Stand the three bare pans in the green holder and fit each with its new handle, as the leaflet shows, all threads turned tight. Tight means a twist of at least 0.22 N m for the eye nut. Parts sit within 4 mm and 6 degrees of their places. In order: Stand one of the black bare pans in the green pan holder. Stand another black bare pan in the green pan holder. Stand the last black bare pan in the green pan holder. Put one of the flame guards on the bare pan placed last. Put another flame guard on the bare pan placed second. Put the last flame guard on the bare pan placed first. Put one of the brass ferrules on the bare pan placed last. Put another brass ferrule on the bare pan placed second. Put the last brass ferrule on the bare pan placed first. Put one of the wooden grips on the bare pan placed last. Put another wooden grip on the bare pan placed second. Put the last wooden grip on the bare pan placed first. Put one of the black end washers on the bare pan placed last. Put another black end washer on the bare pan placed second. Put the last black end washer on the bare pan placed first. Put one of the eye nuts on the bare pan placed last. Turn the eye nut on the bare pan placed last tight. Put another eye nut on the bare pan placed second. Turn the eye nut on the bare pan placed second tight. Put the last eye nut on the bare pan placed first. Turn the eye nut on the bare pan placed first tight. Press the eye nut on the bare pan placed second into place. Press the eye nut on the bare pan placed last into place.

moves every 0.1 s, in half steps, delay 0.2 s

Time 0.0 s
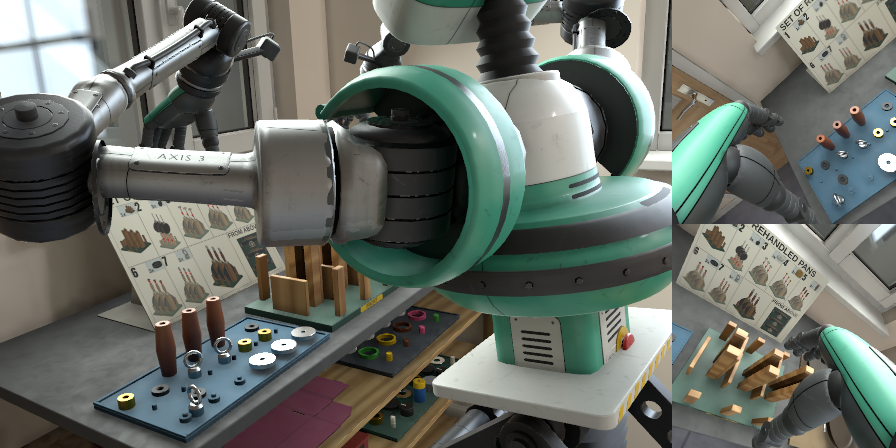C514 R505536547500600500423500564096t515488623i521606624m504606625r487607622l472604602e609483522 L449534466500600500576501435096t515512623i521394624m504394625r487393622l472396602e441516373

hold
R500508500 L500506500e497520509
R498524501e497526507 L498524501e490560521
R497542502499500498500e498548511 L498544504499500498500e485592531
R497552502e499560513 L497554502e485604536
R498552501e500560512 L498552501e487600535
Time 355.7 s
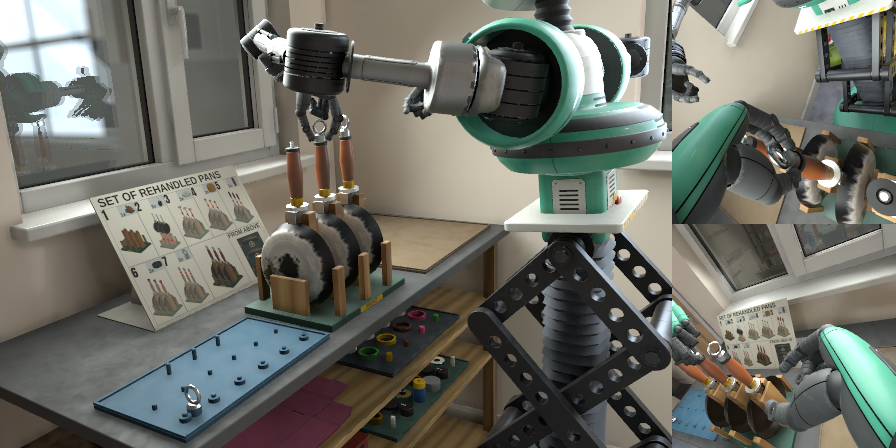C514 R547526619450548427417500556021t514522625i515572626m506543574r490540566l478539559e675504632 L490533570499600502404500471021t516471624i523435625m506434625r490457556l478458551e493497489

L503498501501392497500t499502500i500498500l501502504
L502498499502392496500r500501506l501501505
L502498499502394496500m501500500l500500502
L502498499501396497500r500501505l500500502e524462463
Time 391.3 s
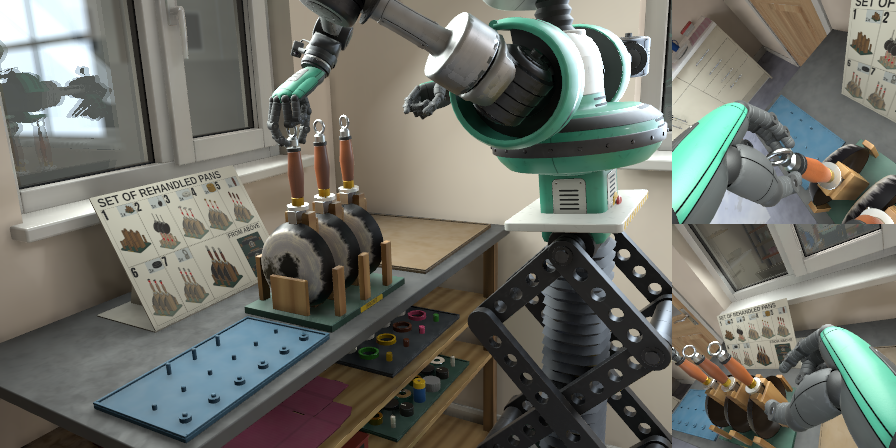C514 R547526619450548427417499556021t514522625i515572626m506543574r490540566l478539559e675504632 L477532550500600502573499569025t515473624i524433625m506434625r490460566l479461560e503471483

L502498499500490500500t500499500m500500501r499500500
L501498497t500497499m500502499r500500499
Lt501491497i499504499m500505498r500500497l500500498
Lt501485495i499507498m500508497
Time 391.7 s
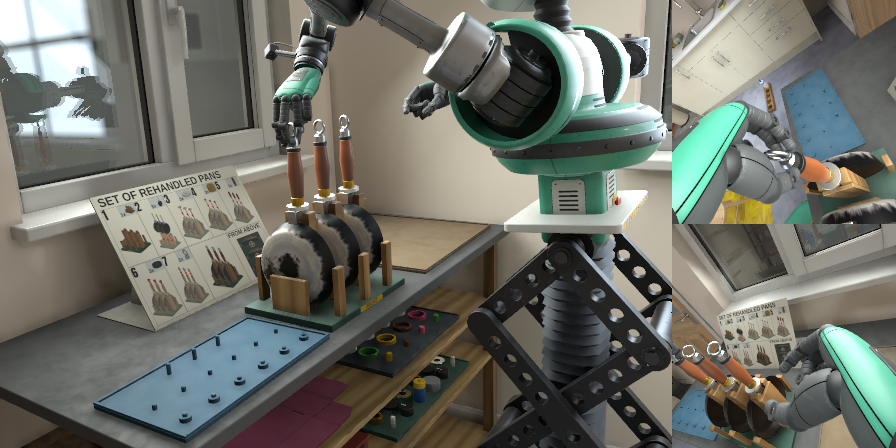C514 R547526619450548427417500556021t514522625i515572626m506543574r490540566l478539559e675504632 L477532551499600501544500590018t515469624i524436625m506437625r490460566l479461560e504470491

Li499508498r500500497l501500497
Lr500500497
Lt501486496r500500497l501499497
Lm499507498r500500497
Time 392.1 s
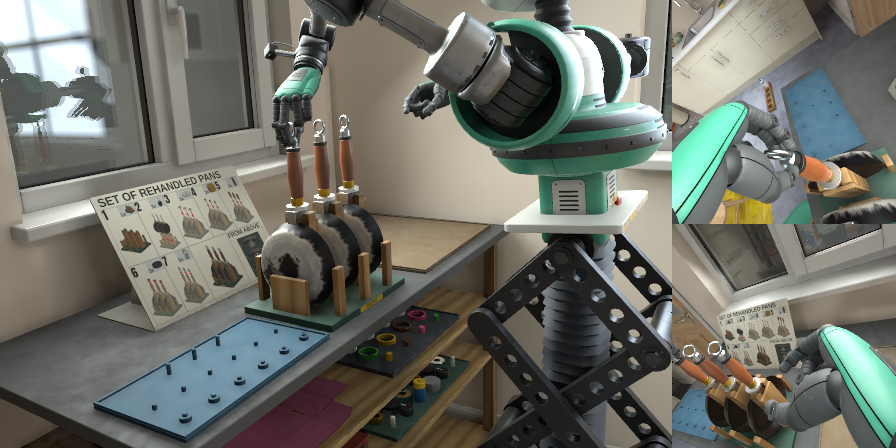C514 R547526619450548427417500556021t514522625i515572626m506543574r490540566l478539559e675504632 L477532551500600501544499590014t516466623i524437625m506439624r490460563l479461557e504470491

Lt501485495i498508498m499507497r500500497l500500498
Lt501484495m500508497r500499497l500500498
L500500500500510500500i498509498l500500498
L500500500500546500500i499509497m500508497l500499498
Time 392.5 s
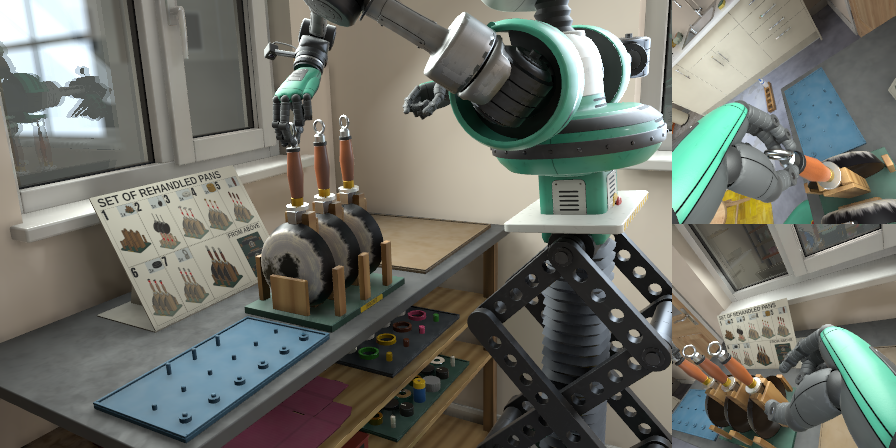C514 R547526619450548427417499556021t514522625i515572626m506543574r490540566l478539559e675504632 L477532551500600501544499590013t515466623i524437625m506439625r490460559l479460554e504470491

L500500500500584500500e502494441
L501500497500602500500r499499499l500499499
L501500497501604502500
L500500500501604502500e503524402
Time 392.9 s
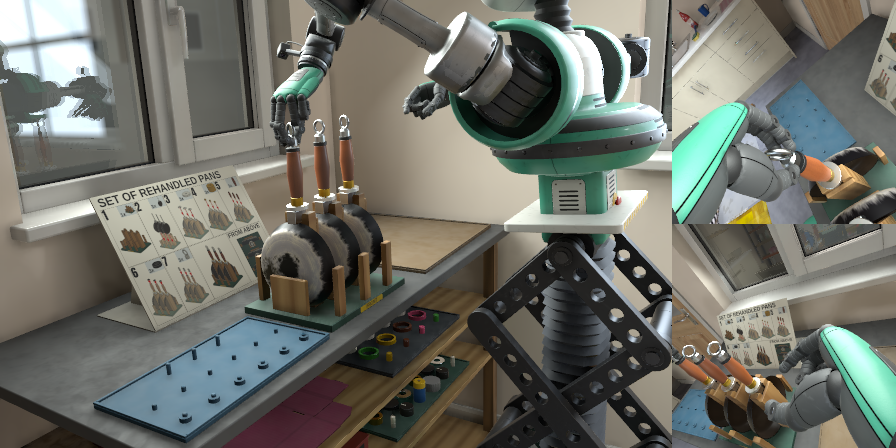C514 R547526619450547427417500556021t514522625i515572626m506543574r490540566l478539559e675504632 L477532551500600500570500572013t516466623i524438625m506439625r490459557l479459552e504470485

L498500501501606502500r500498499l500499499
L500500500500606500500e508548399
L500500500502606499500
L500500500502604499500
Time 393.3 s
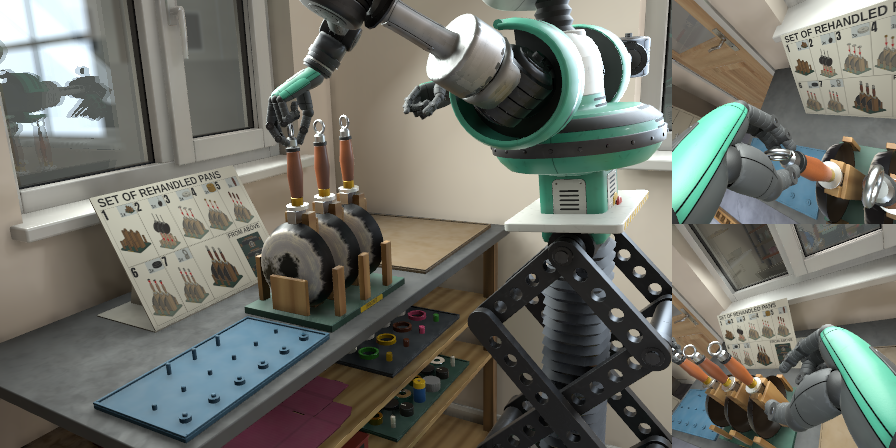C514 R547526619450547427417499556021t514522625i515572626m506543574r490540566l478539559e675504632 L477532551499600500600500504012t516466624i524438625m506440625r490458556l478459551e504474466

L499500498503604501500e514558434
L499500498501602502500
L499500498500602500500t499484494
L498500501502600499500
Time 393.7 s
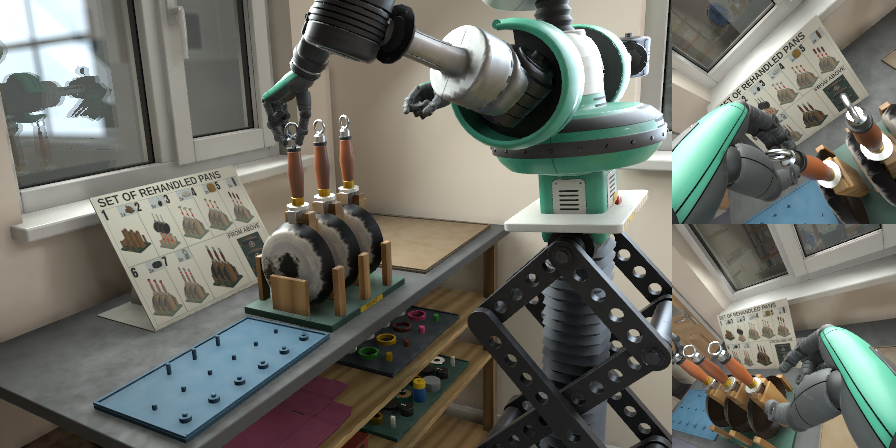C514 R547526619450548427417499556021t514522625i515572626m506543574r490540566l478539559e675504632 L477532551500600500575500434012t517466624i524438625m506440625r490457556l478458550e506486449

L498500501502600499500
L497500499502602499500
L498500501501604497500
L501500502501606497500
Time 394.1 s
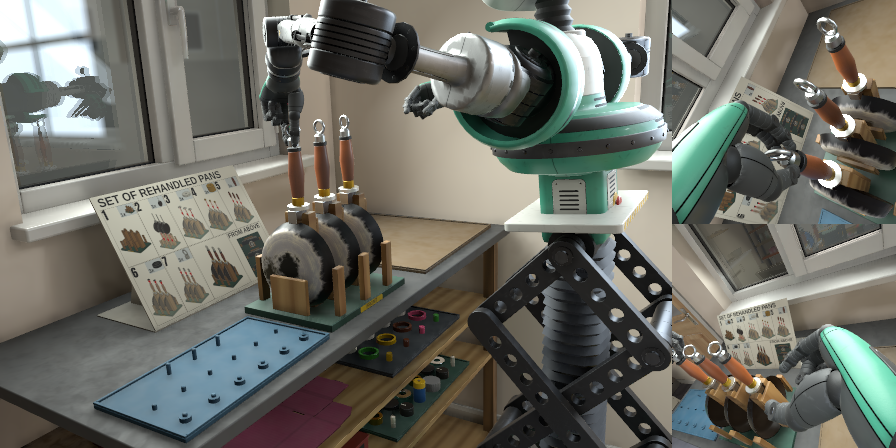C514 R547526619450548427417499556021t514522625i515572626m506543574r490540566l478539559e675504632 L477532551498600500512500401012t517466623i524438625m506440625r490457556l478458550e505493447

L501498502499606498500
L501498502499606498500e464496595
L501498502499606498500t498487496i499507498m500506498
L503498501499606498500t499495498i499503499m500502499e477494603
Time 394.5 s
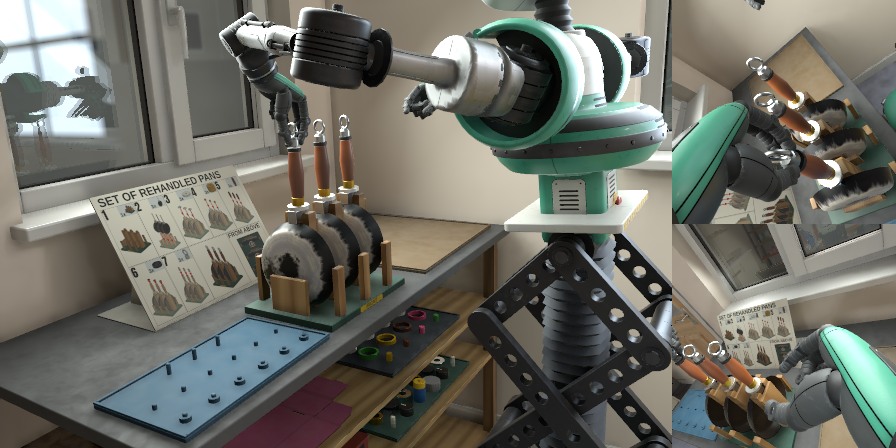C514 R547526619450548427417499556021t514522625i515572626m506543574r490540566l478539559e675504632 L477532550498600501440500420012t517466623i524438625m506440625r490457556l478458550e499494459

L504498502497602499500t500501500i500499500m500499500
L504498502497568499500t500501500
L503498501497524499500t500501500i500498500m500498500
L501498497497468499500t500502500i500498500m500497500e502498477
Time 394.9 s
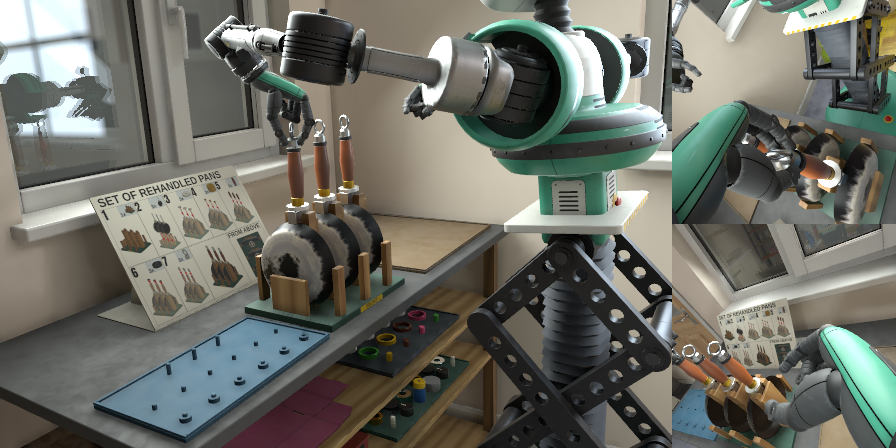C514 R547526619450548427417500556021t514522625i515572626m506543574r490540566l478539559e675505632 L477532551499600502402499482014t517468624i524437625m506439625r490457556l478458550e494493479

L501500497499424498500t500503500i500497500m500496500
L501500497499400498500e516498411
L502500499501396497500t500502500i500499500m500497500r500501502l500501501
L503498501502394499500t499502500r500502504l500501503
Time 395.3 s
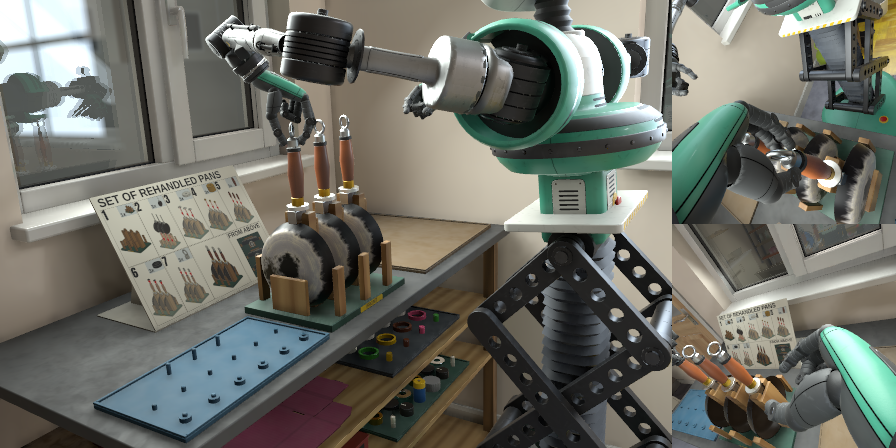C514 R547526619450547427417499556021t514522625i515572626m506543574r490540566l478539559e675504632 L477532551499600501405499468020t517470624i524434625m506436625r490457556l478458550e494494476

L503498501502394499500t499502500r500503505l501502506e535502411
L502498499502394499500r500501506l501501504
L502498499502394499500i500499500m501499500
L503498501502396499500t499501500r500500504l500500502
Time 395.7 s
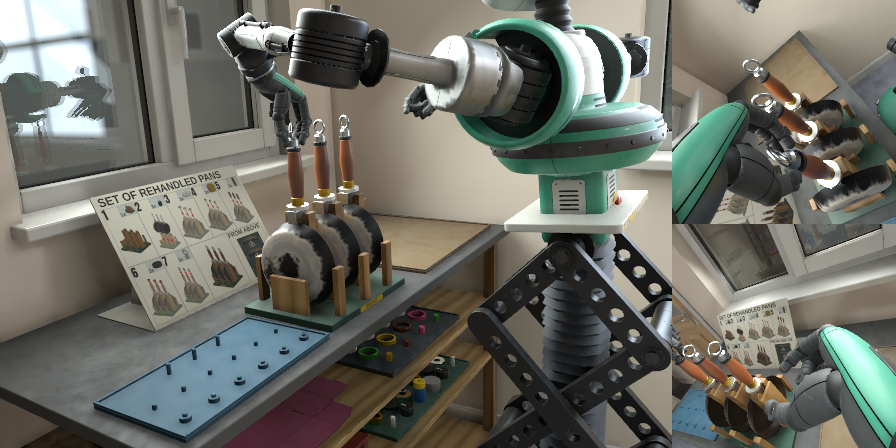C514 R547526619450547427417500556021t514522625i515572626m506543574r490540566l478539559e675504632 L477532551499600500453499412025t516473624i524433625m506433625r490459560l478460554e500494457

L501498502502398499500r500500502e524486470
L501500502502400499500r500500502
L501500502502400499500l500500502
L501500502500398500500
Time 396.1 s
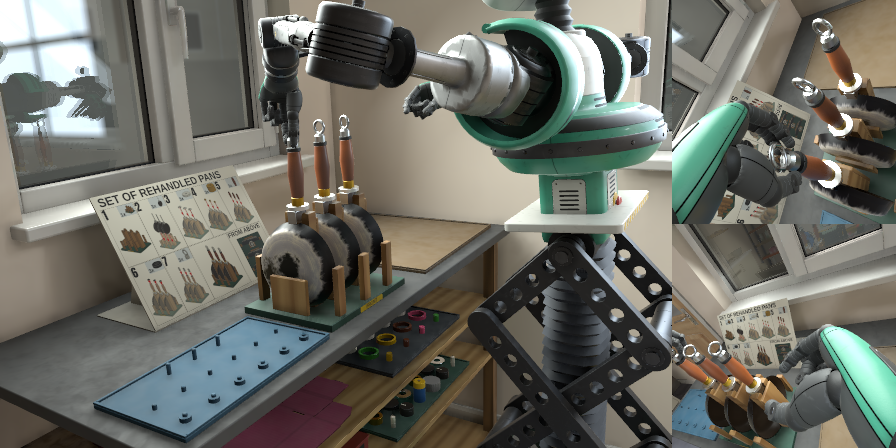C514 R547526619450548427417499556021t514522625i515572626m506543574r490540566l478539559e675504632 L477532550499600500525500403027t515474624i524432625m507432625r490460565l478460557e506493446

L501500502499396498500e488450548
L499498503500394500500l501501501
L498498501498394501500e487436583
L500500500497394499500
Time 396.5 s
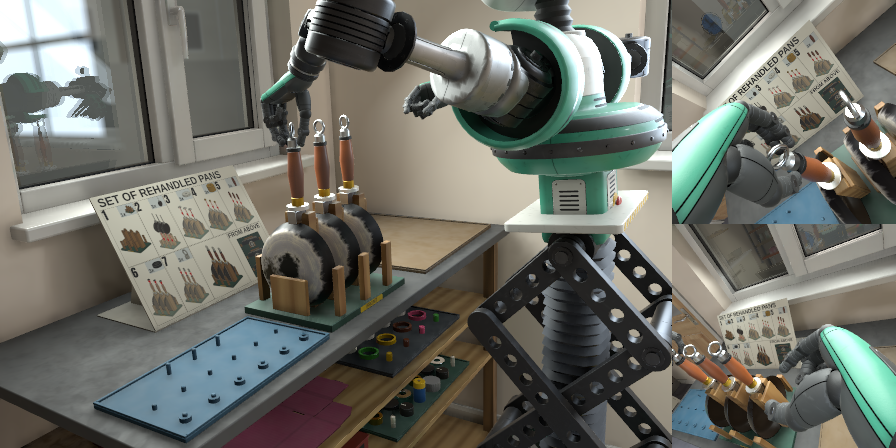C514 R547526619450548427417499556021t514522625i515572626m506543574r490540566l478539559e675504632 L477532551500600501583500444027t515474624i524432625m507432625r490459566l478460559e505487451

L500500500497394499500e493448603
L500500500497394499500
L500498500497394499500
L501498502497394499500t500497500i500504500m500504500e497484595
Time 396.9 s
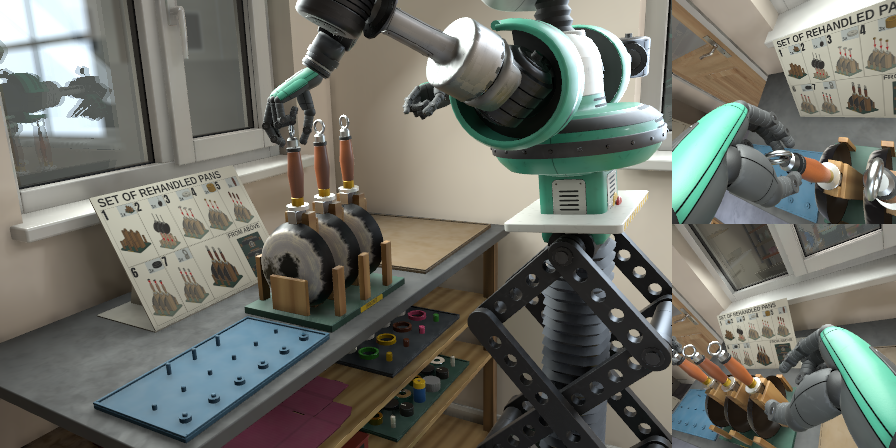C514 R547526619450548427417499556021t514522625i515572626m506543574r490540566l478539559e675504632 L477532551500600502599500516027t515474624i524432625m507432625r490459566l479461560e503475468

L503500501497396499500e507480588
L503500501497424499500t500497500e513480563
Lt500497500i499501500l500500499
L499498498500492500500t500502500l500499500
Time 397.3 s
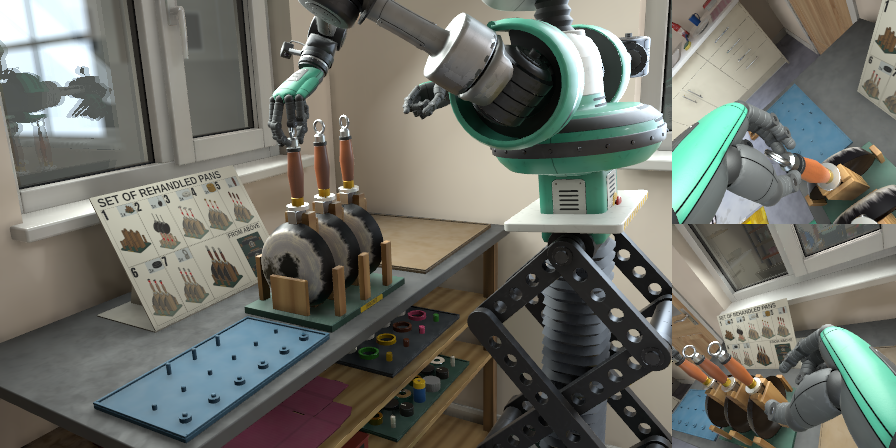C514 R547526619450548427417499556021t514522625i515572626m506543574r490540566l478539559e675504632 L477532551500600501560499580022t515472624i524435625m507435625r490459566l479461560e503471488

Lt500500501l500499500
Lt500493498i500504499m499504499r500500499l500500499
Lt501485496i499507498m499507498r500500497l500500497
Lt500501500i500501500m500499500r500500501l500501500
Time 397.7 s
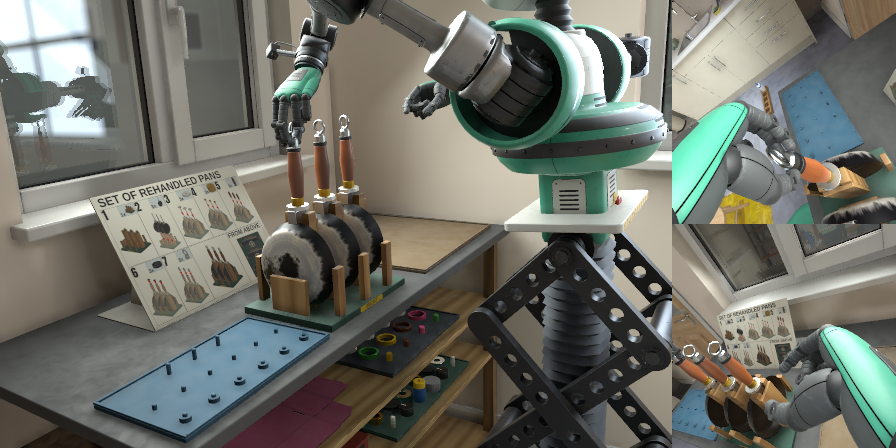C514 R547526619450548427417500556021t514522625i515572626m506543574r490540566l478539559e675504632 L477532551499600501547500588021t515471624i523436625m507436625r490459566l479460559e504470491

Lt500498500m500501500r500500501
Lt501490497i500504499m500505498r500500499l501500499
Lt502482494i499508498m500508497r500500497
Li499508497r500500497l501499497
Lt501484495i498509497m500509497r500500497l501500498
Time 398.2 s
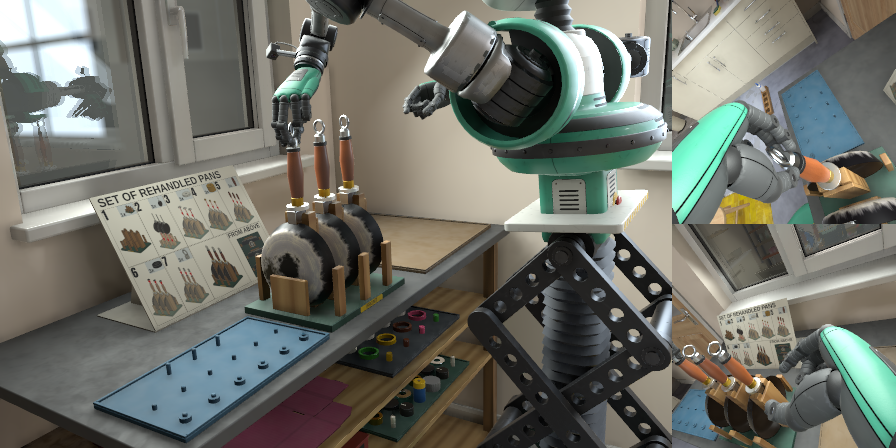C514 R547526619450548427417499556021t514522625i515572626m506543574r490540566l478539559e675504632 L477532551499600501547500588015t515467624i524437625m506437625r490460565l479461559e504470491

Lr500500497l500500498
Lr500500497l500500498
L500498500500502500500i499508498r500500497l500500498
L500500500500530500500
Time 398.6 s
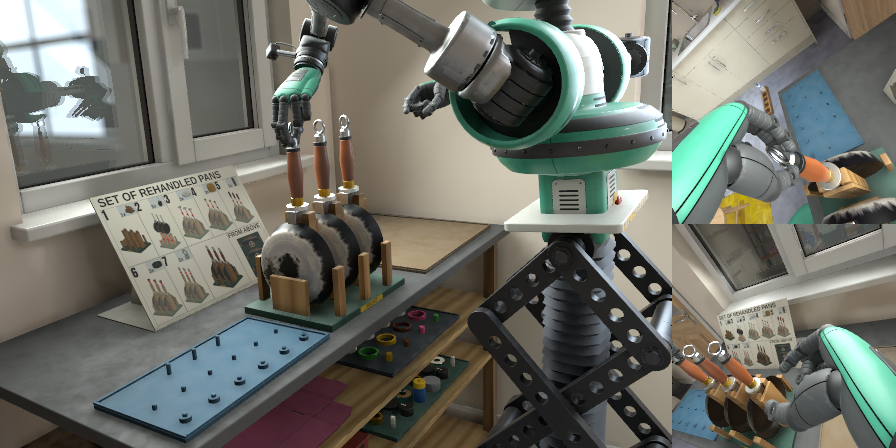C514 R547526619450548427417499556021t514522625i515572626m506543574r490540566l478539559e675504632 L477532551499600501547500588013t515466624i523438625m506438625r490460561l479461555e504470491

L500500500500570500500r500499498l500499498
L502500499500596500500e504498426
L502500499500604500500
L500500500500604500500r499499499l500499499e504518404
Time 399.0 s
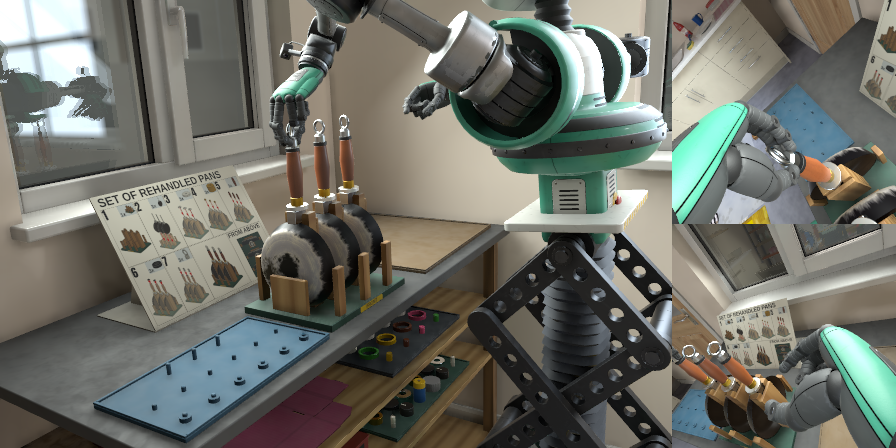C514 R547526619450547427417500556021t514522625i515572626m506543574r490540566l478539559e675504632 L477532551500600500573500568013t516466624i524439625m506438625r490459558l479460552e504469487

L500500500502604499500
L500500500502604499500
L499500498501604502500r500499499e509556404
L499500498501604502500
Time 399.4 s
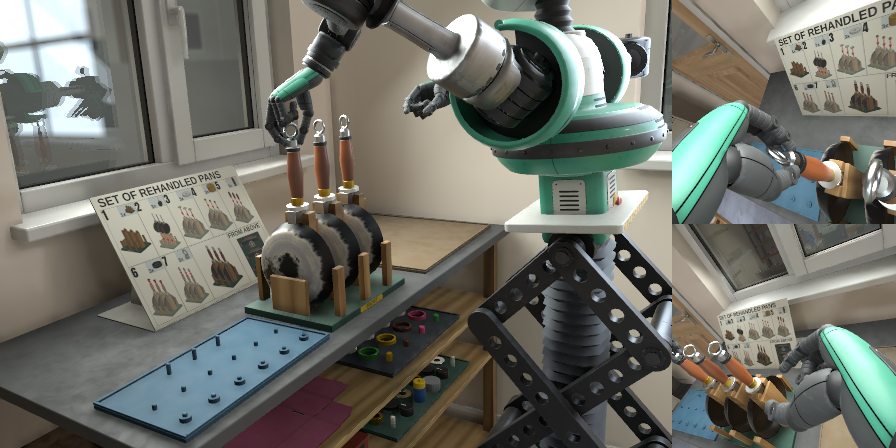C514 R547526619450548427417499556021t514522625i515572626m506543574r490540566l478539559e675504632 L477532551500600500600500499013t516467624i524439625m506439625r490458557l478459551e505473468

L500500500500604500500
L500500500502602499500e509552449
L497500499502600499500
L497500499502600499500
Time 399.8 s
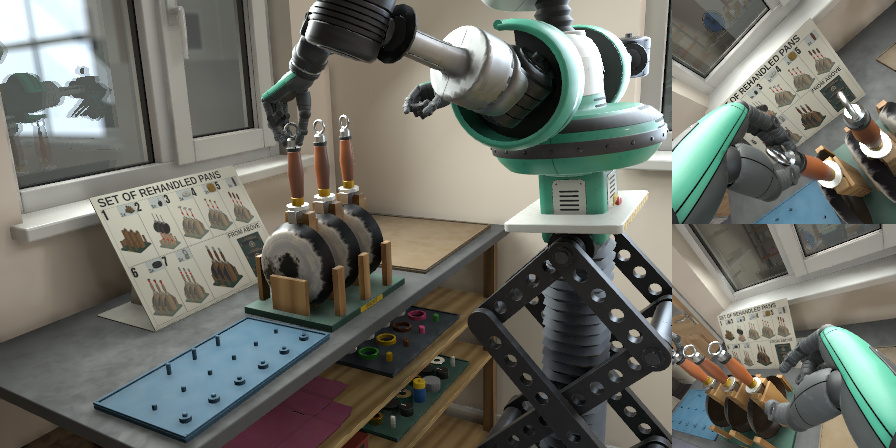C514 R547526619450548427417499556021t514522625i515572626m506543574r490540566l478539559e675504632 L477532551499600499572500430013t516467624i524439625m506439625r490458556l478459551e506485450

L499500498501602497500
L499500498501604497500t499483494
L498500501499606498500
L499498503499606498500
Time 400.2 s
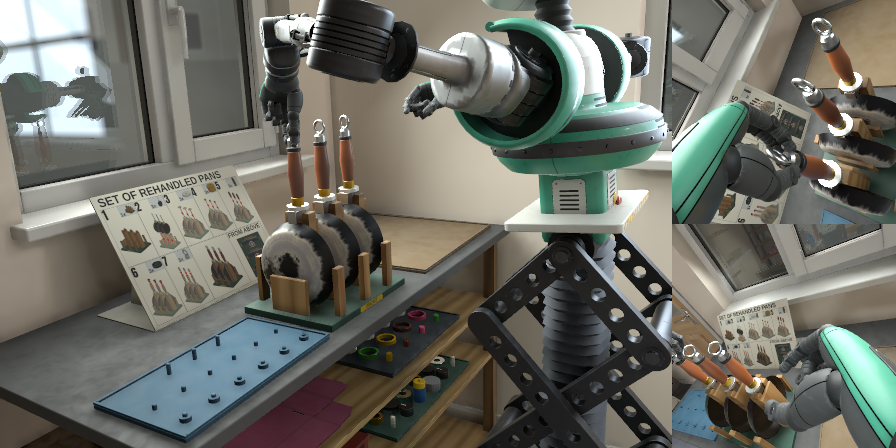C514 R547526619450548427417499556021t514522625i515572626m506543574r490540566l478539559e675504632 L477532551498600500507500400013t517467624i524439625m506439625r490458556l478459551e506492447

L501498502501604497500
L503498501501604497500
L503498501499606498500t498484495m500507497e469496596
L504498502497606499500t499492498i499504499m500503499
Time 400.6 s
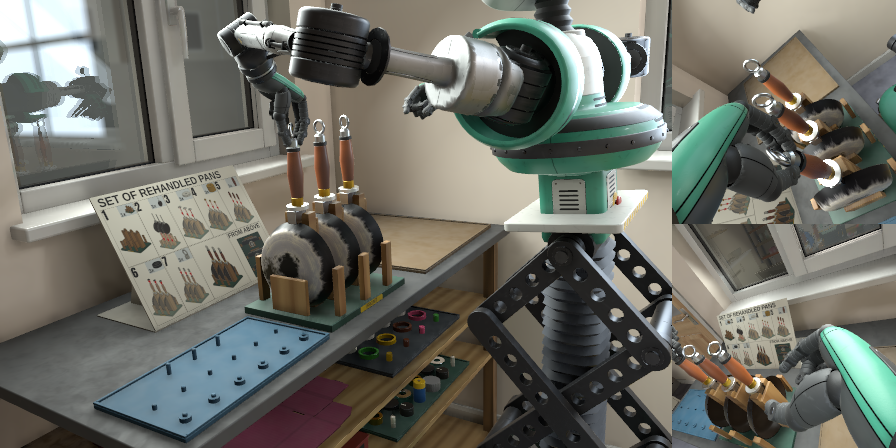C514 R547526619450548427417500556021t514522625i515572626m506543574r490540566l478539559e675504632 L477532551498600501437500422013t516467624i524439625m506439625r490458556l478459551e499494459

L504498502497606499500t501500500i500499500m499500500e482492605
L504498502496580498500t500501500m500499500
L503498501496538498500t500501500i500498500m500498500
L502498499497482499500t499502500i500498500m501497500
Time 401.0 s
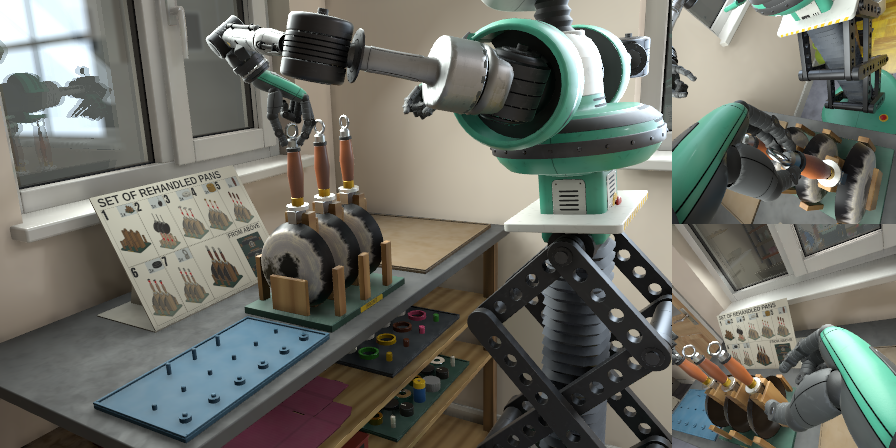C514 R547526619450548427417500556021t514522625i515572626m506543574r490540566l478539559e675504632 L477532551498600502401499486015t517468624i524437625m506438625r490458556l478459551e494493478

L501500497498428501500t499503500i500497500m500496500e507498438
L501500497500396500500m500497500
L501498497502386499500i500498500m500498500r500501501l500501501
L502498499502386499500t499502500m500499500r500501504l501502503e532504398
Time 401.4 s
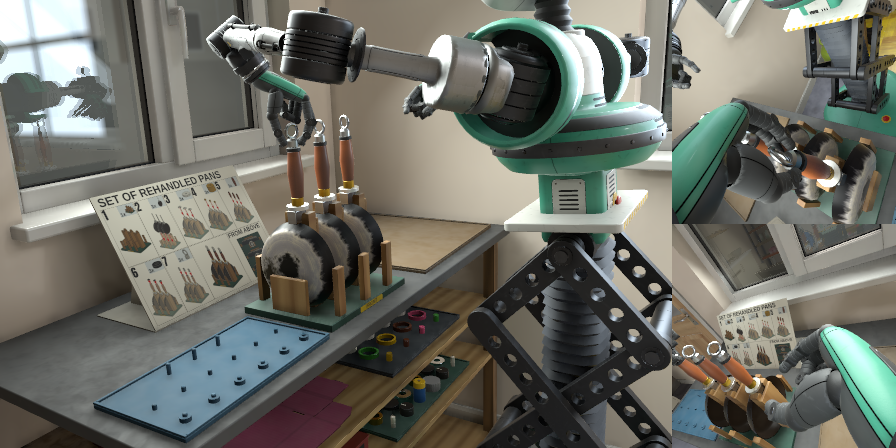C514 R547526619450547427417500556021t514522625i515572626m506543574r490540566l478539559e675504632 L477532551498600500407498463022t516471624i524435625m506435625r490458556l478459551e494493477

L503498501501386497500i500499500m500499500l501502505
L503498501503386498500t499502500i500499500r500501507e539500420
L501498502502388499500r500501505
L503498501502392499500r500501504l500500502
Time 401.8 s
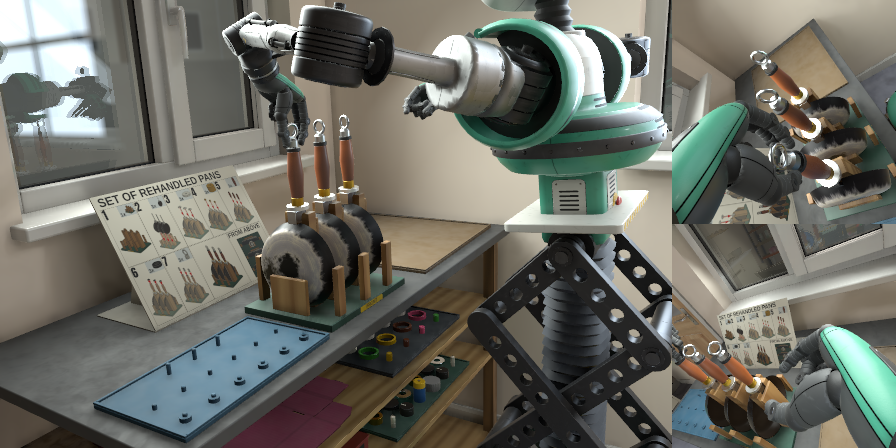C514 R547526619450548427417500556021t514522625i515572626m506543574r490540566l478539559e675504632 L477532551499600499464499407025t516473624i524433625m506433625r490459560l479461555e500494457

L503498501502394499500r500500502
L501498502503396501500l500500502e513476491
L501500502501396502500r500500501
L501498502500396500500l500500502
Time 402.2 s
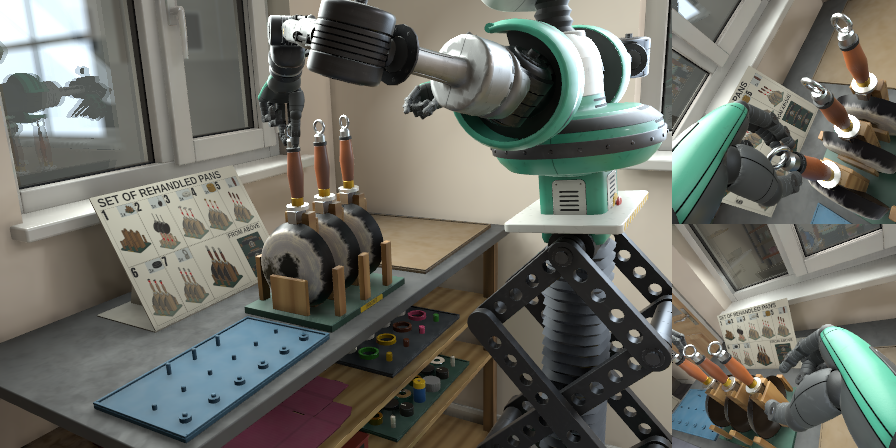C514 R547526619450548427417499556021t514522625i515572626m506543574r490540566l478539559e675504632 L477532551500600500540500408027t515474624i524432625m506433625r490460565l479461557e506493446

L498500501500390500500e489442560
L498498501498386501500
L498500501498386501500
L501500502498386501500e490444609
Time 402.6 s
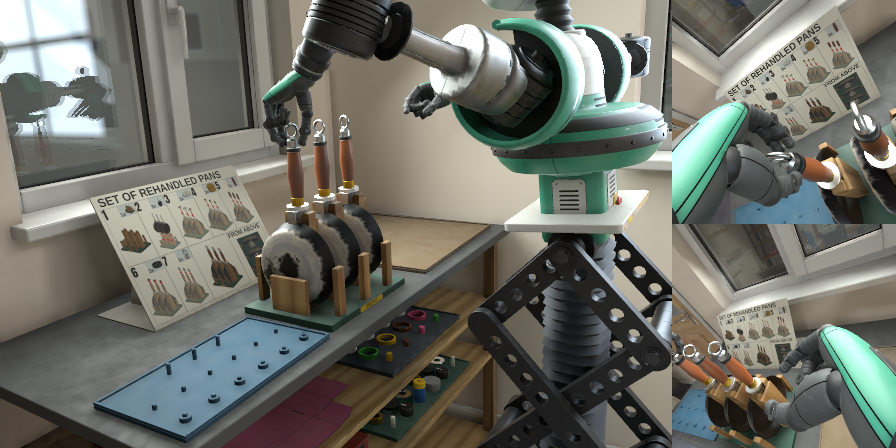C514 R547526619450548427417499556021t514522625i515572626m506543574r490540566l478539559e675504632 L477532551500600501592500461027t515474624i524432625m506433625r490460566l478461560e505484452

L500498500497384499500
L500498500497384499500t500497500i500503500m500503500e496468612
L501500502497386499500i500501500m500501500
L501498502497396499500t500490498i499504499m500504499r500500498l501500498
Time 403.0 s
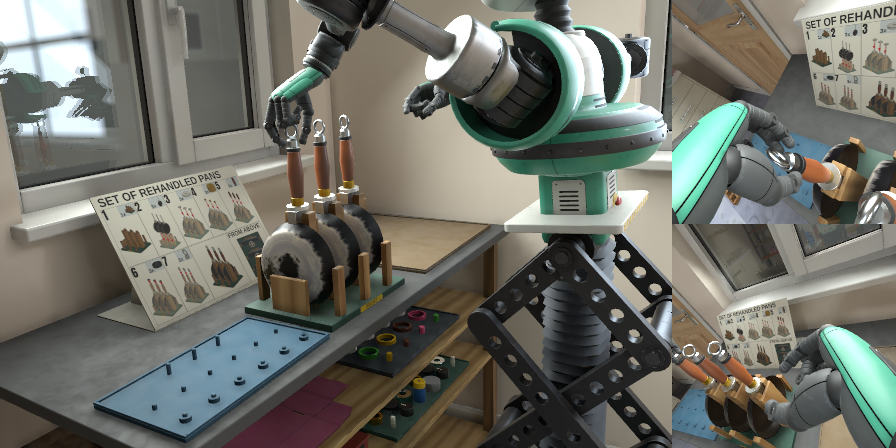C514 R547526619450548427417499556021t514522625i515572626m506543574r490540566l478539559e675504632 L477532551500600501591499541026t515474624i524432625m506433625r490460566l478461560e503473473

L502500499497436499500t500499500i500501500m500501500r500499500l501500500
L502500499498476501500t500494498i500504499m500503499r500500499l500500499e503496519
L502500499500496500500t501490497i499505499m500506498r500500497l500500498
L502498499t501485495i499507498m500507497
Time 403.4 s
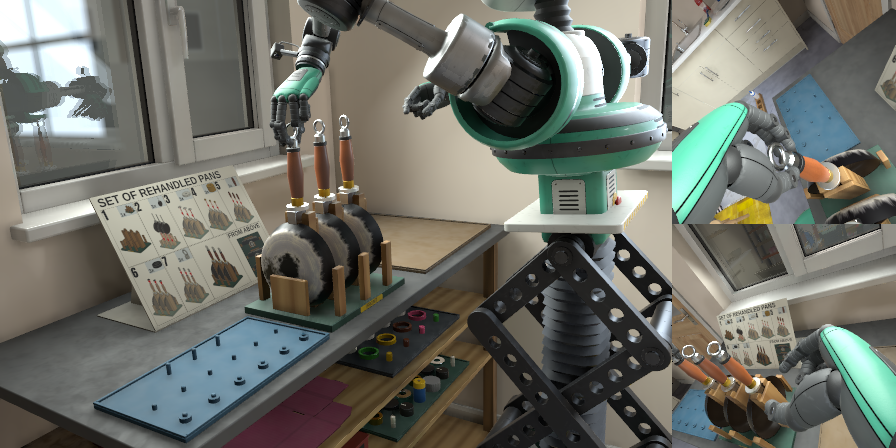C514 R547526619450548427417500556021t514522625i515572626m506543574r490540566l478539559e675504632 L477532551499600500553500585018t515469624i524436625m506435625r490460565l479461559e503472489

Lt501489497i499505499r500500497l501499497
Lt501488496i499506498m499508497r500500497
Ll501499498
Lt501487496r500500497l500500498
